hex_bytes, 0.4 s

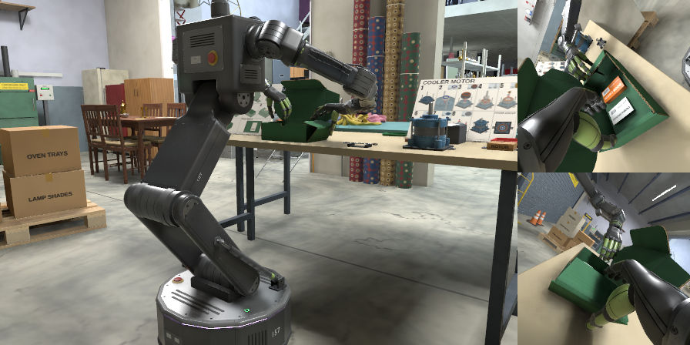R 274 115 1750, -44 81 38, -62 -58 52, 95, tips 15 -8 124, 21 102 125, 4 102 125, -12 103 121, -27 98 106. L 91 80 1891, 16 96 23, -77 -2 64, 55, tips 15 -12 125, 21 -82 125, 4 -82 125, -12 -82 121, -28 -85 109. Base. Camera 968, 0 18 98, 100 1 0

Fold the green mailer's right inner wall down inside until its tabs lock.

80080580280080080001980080080080080080080080080080080080080080080085C92F99E7886B87F76C9800800800800800800800800800800800800800800800800800800
